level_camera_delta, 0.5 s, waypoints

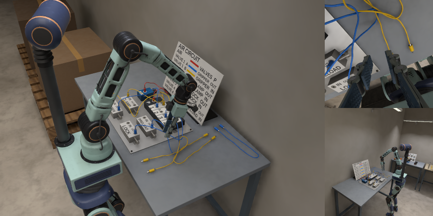R 31 1019 1142, -31 95 -7, 23 0 -97, 30. Base. Camera 1161, 0 61 79, 100 -1 0

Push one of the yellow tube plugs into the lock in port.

R499562414491474526500 B500500500
